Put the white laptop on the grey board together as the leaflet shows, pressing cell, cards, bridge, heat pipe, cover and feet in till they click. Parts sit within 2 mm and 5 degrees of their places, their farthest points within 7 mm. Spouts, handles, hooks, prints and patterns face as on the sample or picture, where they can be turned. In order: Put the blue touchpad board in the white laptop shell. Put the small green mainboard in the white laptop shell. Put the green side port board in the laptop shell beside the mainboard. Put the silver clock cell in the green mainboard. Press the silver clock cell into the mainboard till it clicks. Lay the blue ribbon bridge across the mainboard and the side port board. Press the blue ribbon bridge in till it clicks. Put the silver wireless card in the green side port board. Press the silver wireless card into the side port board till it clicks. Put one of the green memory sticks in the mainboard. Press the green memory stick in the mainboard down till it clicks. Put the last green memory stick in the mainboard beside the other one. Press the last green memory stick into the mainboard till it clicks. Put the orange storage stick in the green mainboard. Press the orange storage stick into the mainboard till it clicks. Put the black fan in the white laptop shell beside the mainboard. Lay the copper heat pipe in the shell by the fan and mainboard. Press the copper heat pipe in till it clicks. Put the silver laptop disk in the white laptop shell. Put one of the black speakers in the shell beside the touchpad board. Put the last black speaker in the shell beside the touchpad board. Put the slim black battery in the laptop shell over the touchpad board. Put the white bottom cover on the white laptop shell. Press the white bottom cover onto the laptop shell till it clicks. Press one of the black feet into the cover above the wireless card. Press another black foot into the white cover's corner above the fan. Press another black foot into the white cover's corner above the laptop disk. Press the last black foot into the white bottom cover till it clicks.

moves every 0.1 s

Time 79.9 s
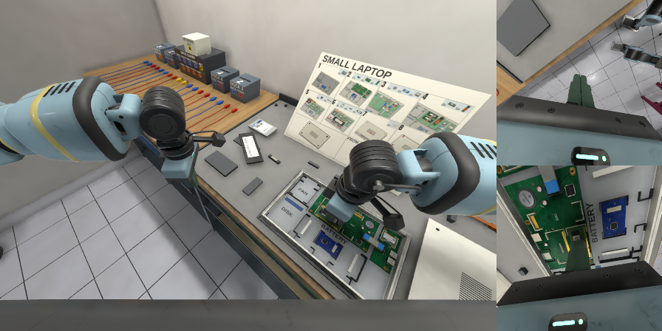C550 R555612301500600500433500426000e627547275 L463595318499600500502500400000e392538290 E500550

E467500
E435500
E407500
E397500
E407500
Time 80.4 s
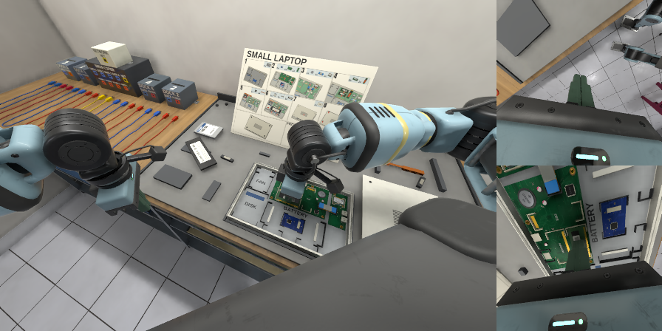C550 R525612316500600500466500406000e601547320 L433595297499600500540500408000e379538244 E477550

E437500
hold
hold
hold
hold
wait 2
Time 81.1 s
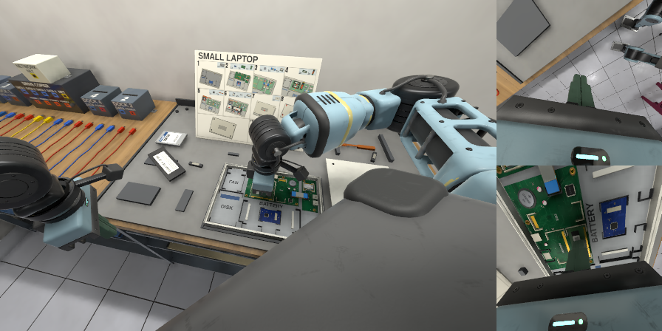C550 R511612319500600500482500402000e586547335 L423595286499600500554500416000e379538224 E468550

R500513500e500503500
R500506500e499499500
R500490500e502491501
R501474501499501501500
R505472503500505501500
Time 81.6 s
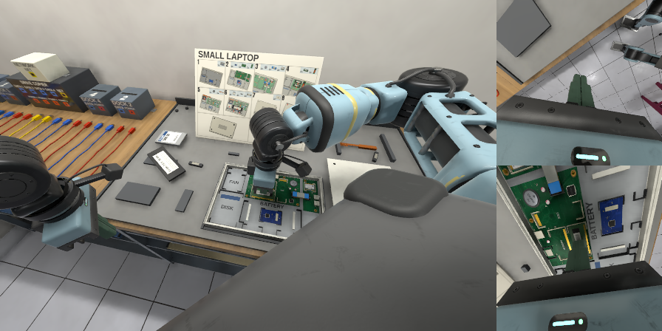C550 R511606318500600499481499402000e587542334 L424594285499600499554500416000e379538223 E468550

R511482508500510500539
R522493517500520500500 L500501500
R533499526500530500500
R541501531500537500500
R544501534500540500500
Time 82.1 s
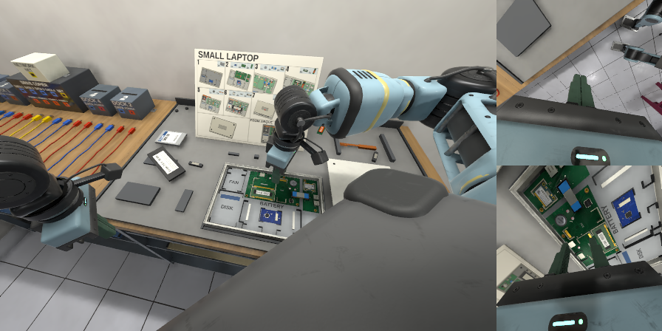C550 R525601329499600499441499419039e602541328 L424594285499600500554500416000e379538223 E468550

R544500536500541500500
R543500536500541499500e529496479
R543501535500541499500
R543501536500542500500
R542501536500542500500
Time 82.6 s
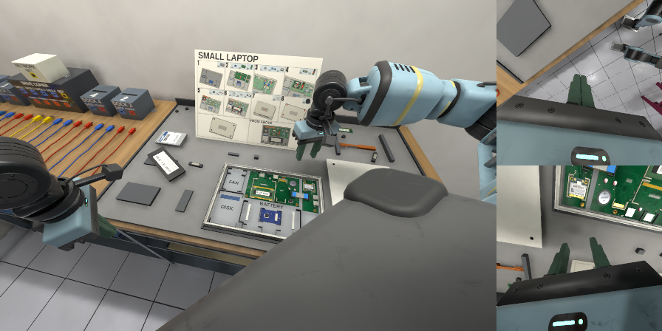C550 R546602347500600499403499476039e618541316 L424595285499600500554500416000e379538223 E468550

R542500537500542499500
R541501536500542499500
R541501537500542500500
R540500537501542500500
R540500537501542499500
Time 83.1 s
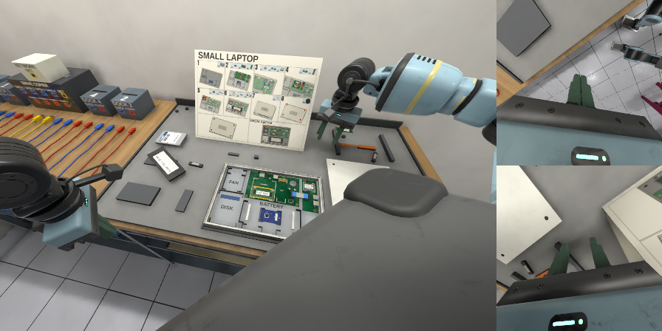C550 R571602370499600499420500560039e622541312 L424595285499600500554500416000e379538223 E468550

R539501537500542499500
R538501537500542500500
R537501538500542500500e488498512
R536501537500542499500e484497514
R531502533501537499500
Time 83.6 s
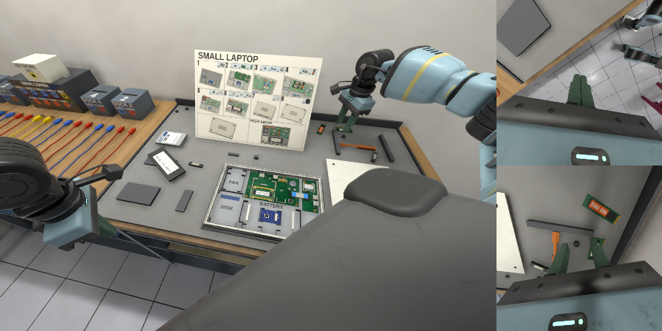C550 R592603390499600499487501599039e616541318 L423595285499600500554500416000e379538223 E468550

R524506527501529499500
R515509518500518499500
R507511509500509500500
R502508503501503500500
R500504501
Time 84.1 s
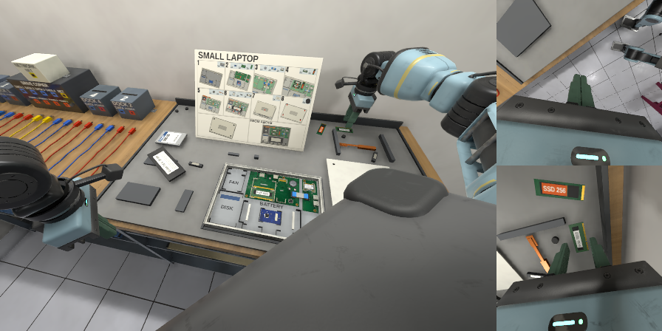C550 R599607398499600500519500598039e610542322 L424595285499600500554500416000e379538223 E468550

hold
R499500500
hold
hold
hold
R500502500
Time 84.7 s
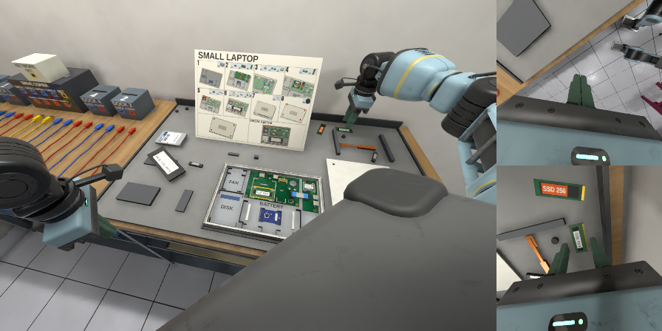C550 R599607398500600500519500598039e610542322 L424595285499600500554500416000e379538223 E468550

R500504500
R501508500
R501512500
R500515500
R500515500
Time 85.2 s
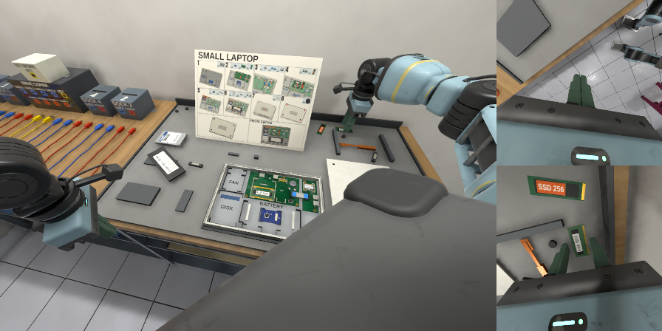C550 R600611398500600500519500598039e610544323 L424595285499600500554500416000e379538223 E468550

R500510500
R500505500
R500502500
hold
hold
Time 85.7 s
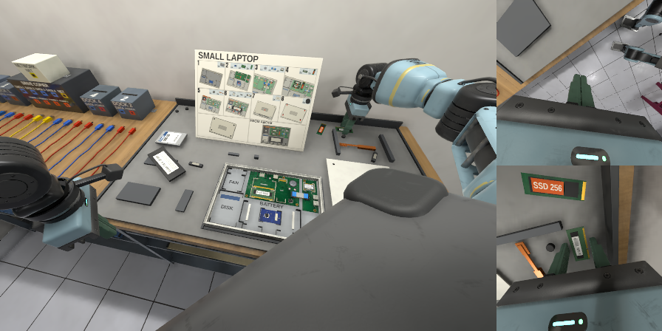C550 R600614398500600500519500598039e609545323 L424595285499600500554500416000e379538223 E468550

R500502500500500500488
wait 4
R500502500500500500496
hold
hold
R500492500
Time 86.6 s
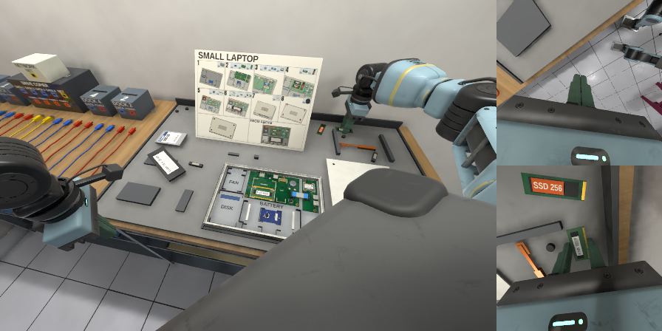C550 R600614398500600500519500598029e610545323 L424595285499600500554500416000e379538223 E468550

R500482500
R498473498500498500500
R495471493500493500500
R488481484500483500500
R481494475499473500500
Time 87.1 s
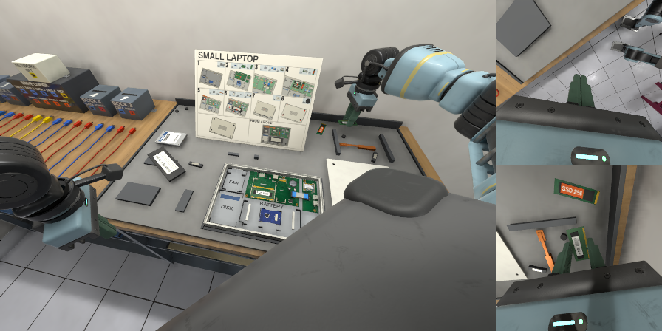C550 R596603393500600501501499600029e614541320 L424595285499600500554500416000e379538223 E468550

R473500467499465500500
R468500463500459500500
R465500461500456500500
R464501461499456501500
R463501463499457501500
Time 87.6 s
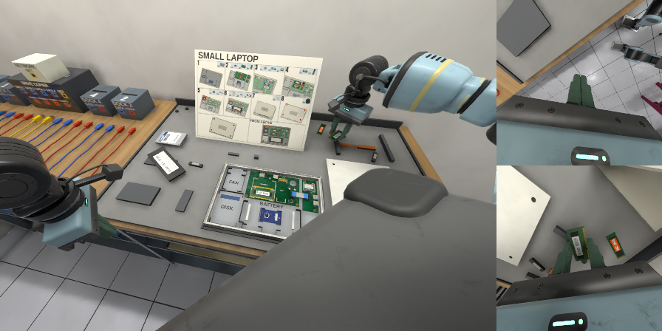C550 R578603373500600500430500572029e623541311 L424595285499600500554500416000e379538223 E468550

R461500464499456500500
R461500465500456500500
R459500466500457501500
R458500466499457501500e492499510
R458501467499457500500e488497513
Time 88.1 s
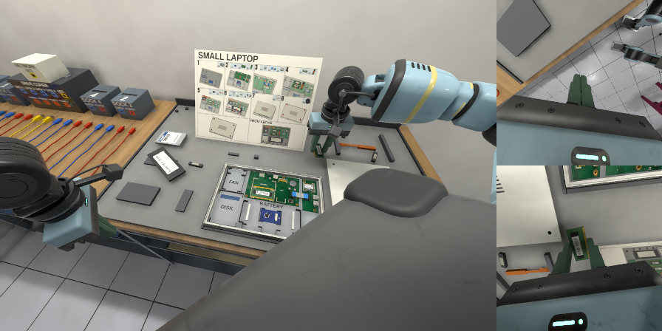C550 R556603354500600500400500497029e622541312 L424595285499600500554500416000e379538223 E468550

R456500469500457500500
R455500470500457500500
R455500470500457500500
R454500471500458500500
R453500472499459500500e465498525
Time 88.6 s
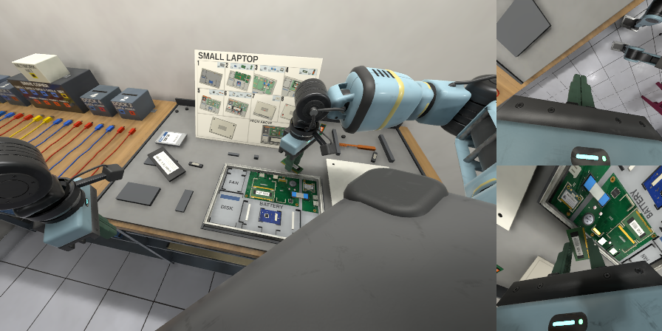C550 R531603337500600500433500425029e609542323 L423595285499600500554500416000e379538223 E468550

R453500473499460501500
R458502477500464501500
R465506482500470500500
R478509489500481500500
R489511494500491501500
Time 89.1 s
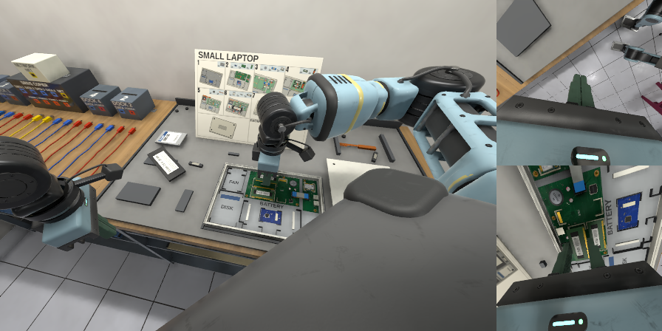C550 R514605327500600499481499402029e591542333 L424595285499600500554500416000e379538223 E468550

R496509498500497501500
R499504500
hold
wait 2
R500501500
R499502501
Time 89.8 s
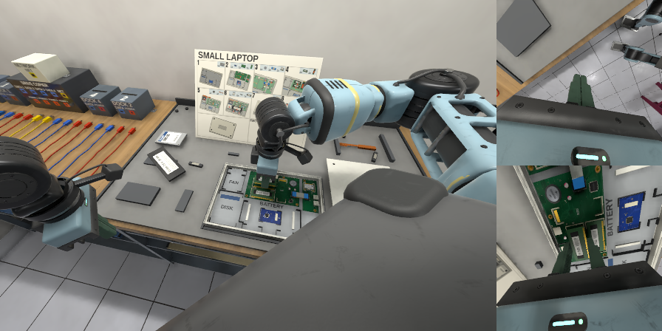C550 R513607327499600499482499402029e590543333 L424595285499600500554500416000e379538223 E468550

R499504502
R499506502
R499509501
R500510500
R500508500
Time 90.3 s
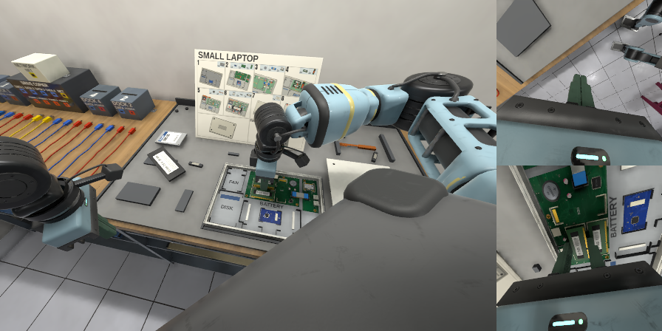C550 R513611327499600499482499402029e589545333 L424595285499600500554500416000e379538223 E468550

R500505500
R500504500
hold
hold
R500502500
R500501500499500500510
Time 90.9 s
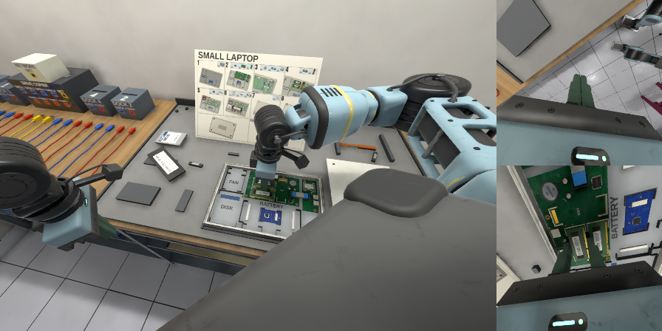C550 R512612327499600500482500402029e589545333 L424595285499600500554500416000e379538223 E468550

R500501500499500500503
hold
R500500501
R501497501
R500496501
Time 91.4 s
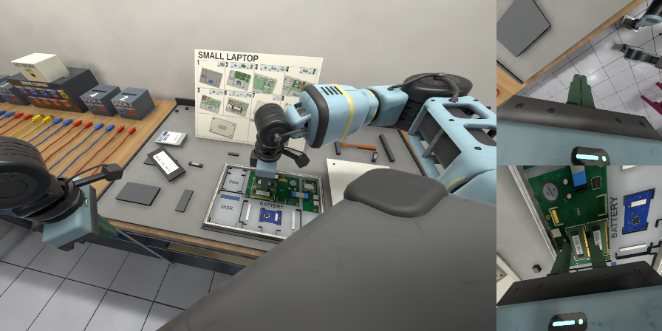C550 R513611327499600499482499402032e589545333 L424595285499600500554500416000e379538223 E468550

R500495500500500500468
R500497501
hold
R500504501
R500509500
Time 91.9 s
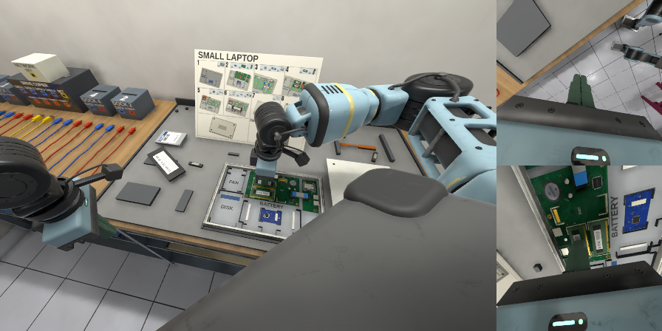C550 R513611328499600499482499402000e590545333 L424595285499600500554500416000e379538223 E468550

R500513500
R500515500e497504500
R500518500e496502501
R500519500e496504501
R500520500e498509500
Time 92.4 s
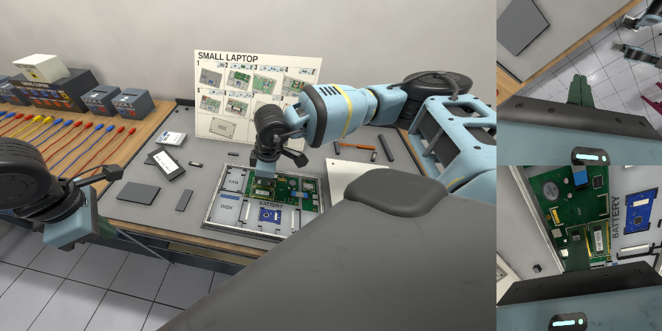C550 R512612329499600500482500402000e589544334 L424595285499600500554500416000e379538224 E468550

hold
hold
hold
hold
R500513500
R500505500
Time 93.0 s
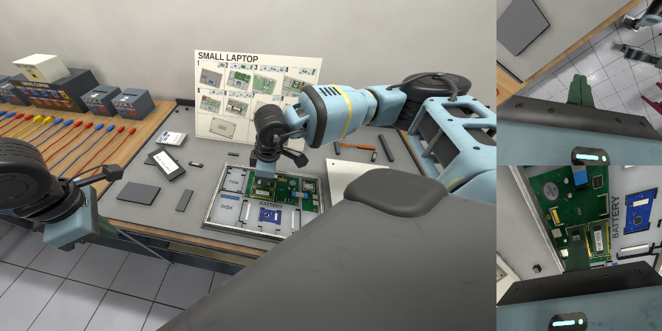C550 R512612328499600499482499402000e589545334 L424595285499600500554500416000e379538224 E468550

R500489500
R502473501
R508472503500498500500
R518483507500495500521
R534494515500491500500
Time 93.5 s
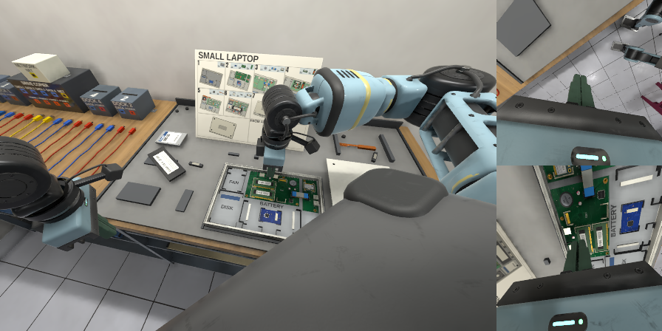C550 R518602331499600499487499401009e594541332 L424595285499600500554500416000e379538223 E468550

R547499522500487500500
R556501526500484500500
R559501530500482500500
R558500534500480500500
R556500538500479500500
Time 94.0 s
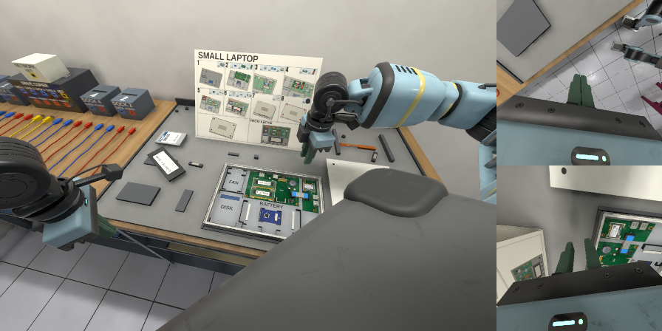C550 R548602347499600500519500402021e617541317 L424595285499600500554500416000e379538223 E468550

R553501541500477500500
R549501544500475499500
R544500549500474499500
R537500554500473500500e493497509
R528501559501471500500
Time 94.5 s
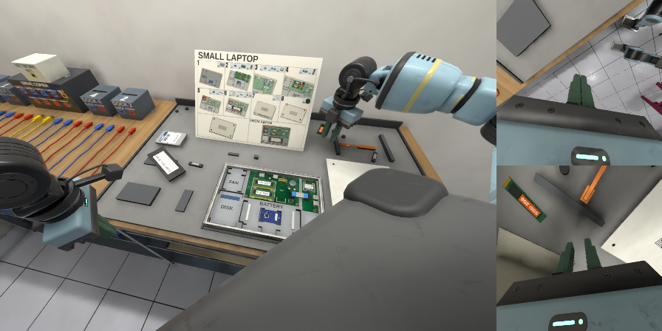C550 R572602374499600499562500421021e621541313 L423595285499600500554500416000e379538223 E468550

R519500561501471500500
R508503555501474500500
R500505547501478500500
R496508531501485499500
R495510516501492499500
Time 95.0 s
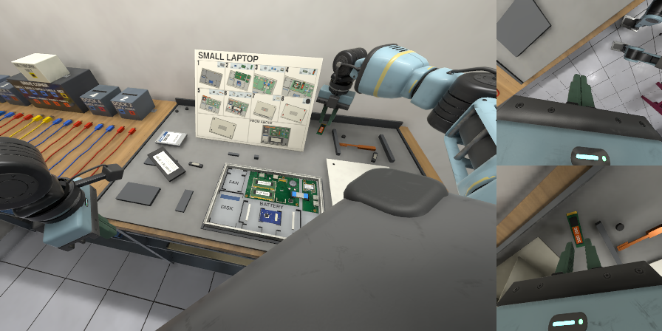C550 R576605397499600499586500449021e605542326 L424595285499600500554500416000e379538223 E468550

R497508506
R498504502
hold
hold
hold
hold
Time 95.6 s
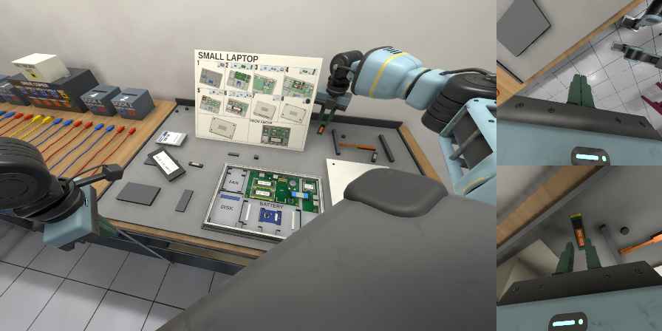C550 R575607398500600500587500451021e603543327 L424595285499600500554500416000e379538223 E468550

R501502500
R501504499
R502508499
R501512500500501501500
R501515500
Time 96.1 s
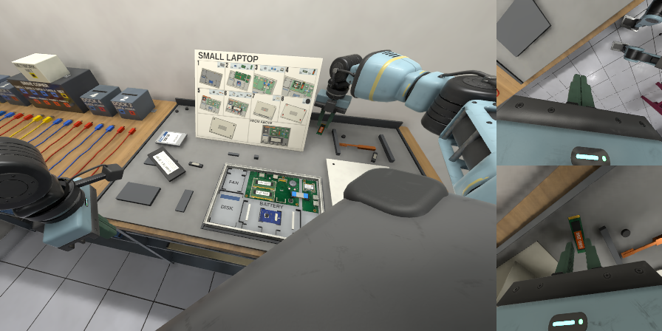C550 R576610398499600500587501451021e604544327 L424595285499600500554500416000e379538223 E468550

R500515500
R500511500
R500507500
hold
hold
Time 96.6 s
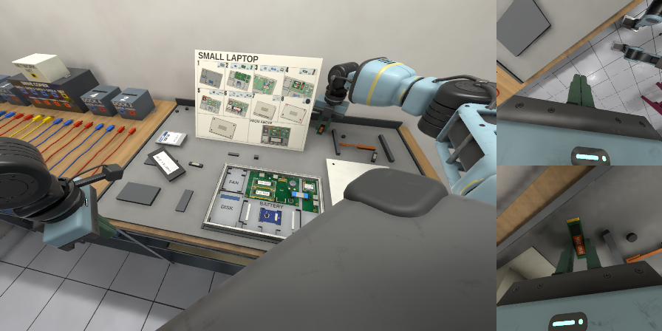C550 R576614398499600500587501450021e603546327 L424595285499600500554500416000e379538223 E468550

hold
R500503500500500500497
hold
R500503500500500500497
hold
R500503500500500500497
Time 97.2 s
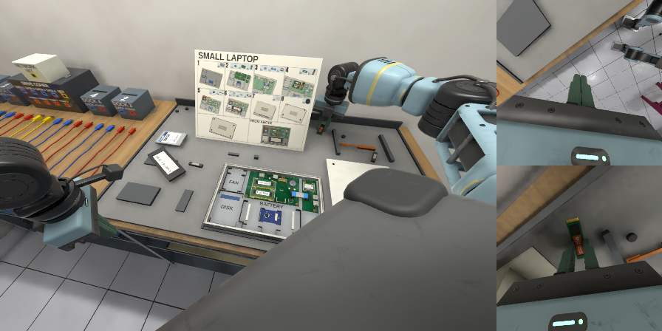C550 R576614398499600500587501450016e603545327 L424595285499600500554500416000e379538223 E468550

hold
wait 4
R500493500
R500482499
R501473496500499500500e508486495
R502471489500498500500e513487493
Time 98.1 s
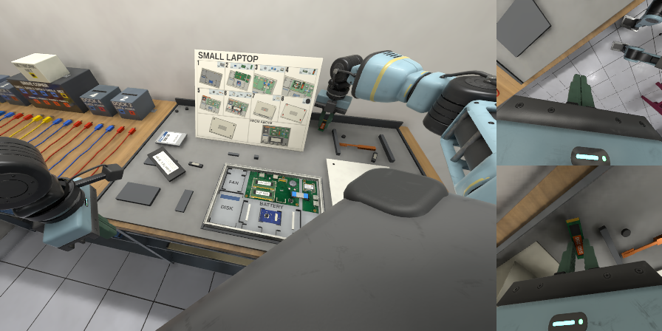C550 R576608397499600500587501451016e605542326 L424595285499600500554500416000e379538223 E468550

R501481475500496500500
R499494460500494500500
R491500448500493500500
R483501441500492500500
R474501440499492500500
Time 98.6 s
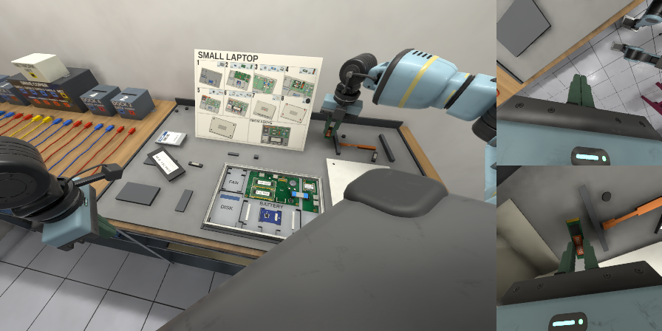C550 R572603375499600501592501461016e620540314 L424595285499600500554500416000e379538223 E468550

R468501442499493500500
R463500445499493500500
R459500447499493500500
R456501450499494500500
R454501451499495501500e485499516
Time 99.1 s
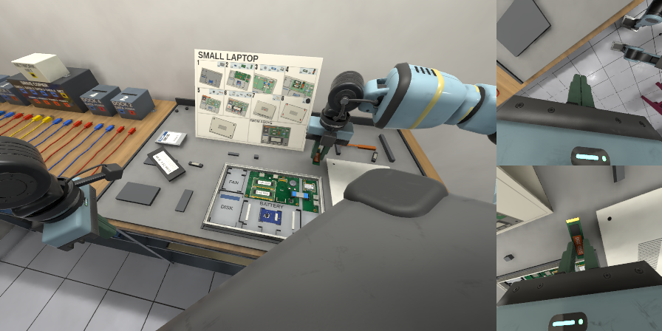C550 R553602345500600500596500473016e622541312 L424595285499600500554500416000e379538223 E468550

R452500453499495501500e478497522
R452500456500495500500
R455503461500495500500
R463506469499496500500
R476509480
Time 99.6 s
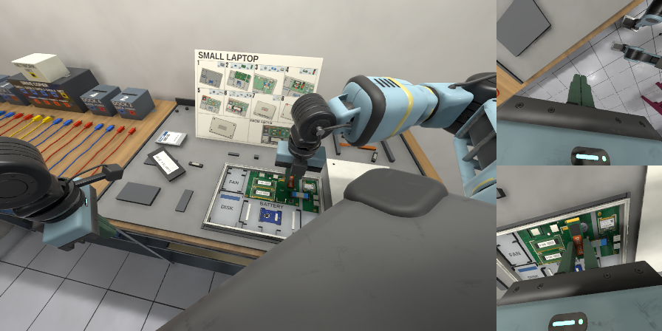C550 R529604323500600500598500481016e607541325 L424595285499600500554500416000e379538223 E468550

R487511489500499501500
R495509496
R499504499
R500502500
hold
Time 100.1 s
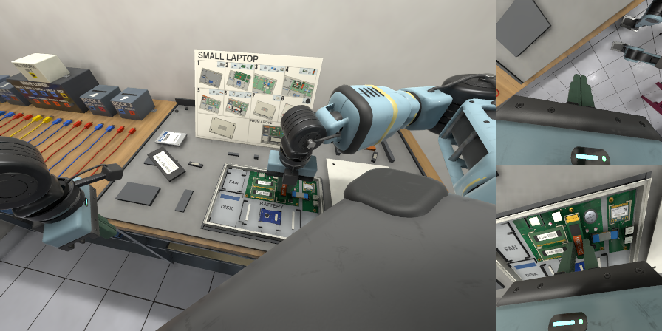C550 R526607320499600500598501482016e603543327 L424595285499600500554500416000e379538223 E468550

hold
hold
R499500501
R499501501
R498503501
R498506502
